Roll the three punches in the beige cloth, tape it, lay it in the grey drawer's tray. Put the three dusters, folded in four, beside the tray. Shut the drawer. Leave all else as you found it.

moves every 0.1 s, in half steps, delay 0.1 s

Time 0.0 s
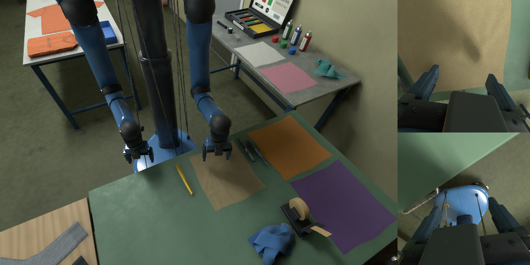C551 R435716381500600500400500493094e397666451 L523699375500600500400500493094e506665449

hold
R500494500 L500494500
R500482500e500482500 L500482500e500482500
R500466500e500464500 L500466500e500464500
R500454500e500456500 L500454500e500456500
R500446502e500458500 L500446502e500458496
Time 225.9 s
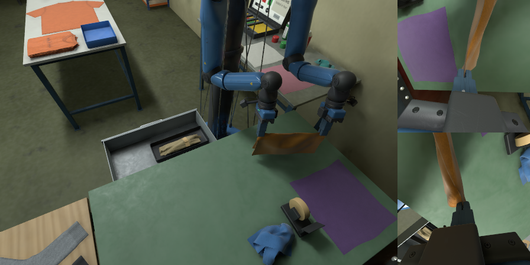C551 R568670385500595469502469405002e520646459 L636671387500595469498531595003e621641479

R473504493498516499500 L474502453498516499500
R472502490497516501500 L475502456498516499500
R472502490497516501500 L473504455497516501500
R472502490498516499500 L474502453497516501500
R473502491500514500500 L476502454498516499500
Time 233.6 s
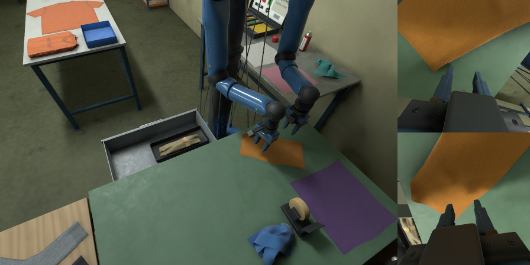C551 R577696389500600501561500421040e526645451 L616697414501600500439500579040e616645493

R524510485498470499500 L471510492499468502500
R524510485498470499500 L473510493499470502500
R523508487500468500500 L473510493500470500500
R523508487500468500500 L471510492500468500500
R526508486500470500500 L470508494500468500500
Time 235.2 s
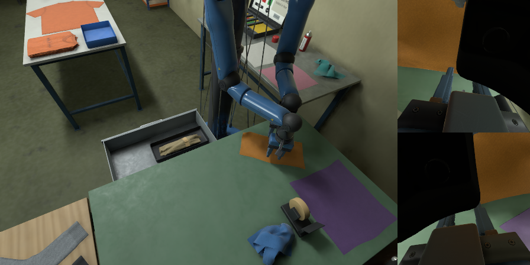C551 R591702380500600500596500473040e538641440 L599703409500600500404500526040e613644488

R498522499 L498522499
R499526497 L499526497
R499524497 L498524499
R498516499 L500516500
R500508500 L500508500
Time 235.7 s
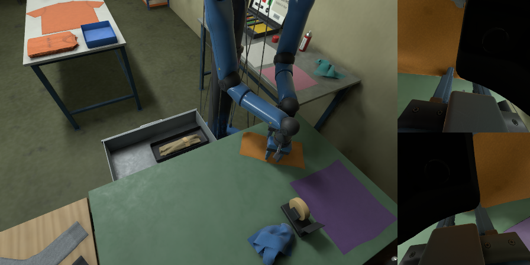C551 R591708380500600500596500473040e538641439 L599708409500600501404500526040e612644487

L500502500
hold
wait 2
R500500500
R500502500 L500502500
R500504500 L500504500
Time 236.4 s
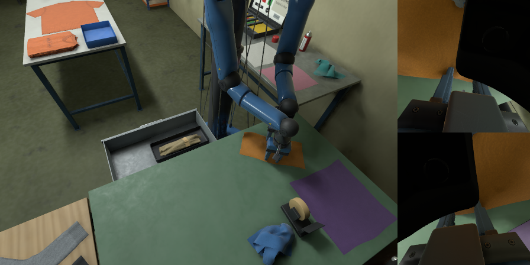C551 R591709380500600500596500473040e538641439 L599710409500600500404500526040e612644487

L500504500
R500502500
R500504500 L500504500
R500504500500500500494 L500506500500500500493
hold
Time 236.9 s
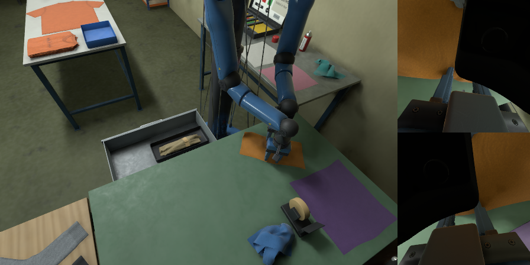C551 R591710380500600500596500473040e538641439 L599710409500600500404500526040e612643487

R500506500
L500506500500500500504
hold
hold
R500506500500500500495 L501504503502500501496
hold
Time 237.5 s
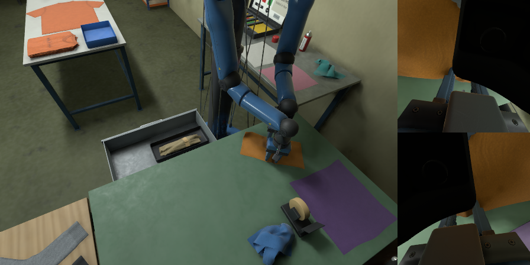C551 R591710380500600500596500473034e538641439 L599710409500600500404500526034e612643487

L500506500
hold
R498506499500500500495 L500506500500500500495
hold
R500506500
